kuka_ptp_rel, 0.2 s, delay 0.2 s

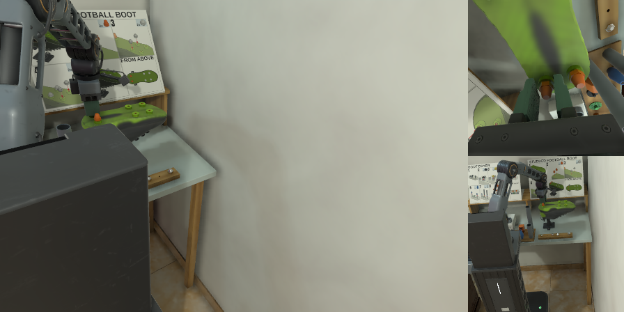R joints 35 28 100 0 52 70, 443 -268 215, 0 0 -100, -97 25 0, 24. Torso joints 555. Base. Camera -442 12 689, 57 -60 -57, -65 -75 14

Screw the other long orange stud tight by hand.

PTP_REL {A1 0.01, A2 -0.03, A3 0.03, A4 0.00, A5 0.01, A6 -23.42}
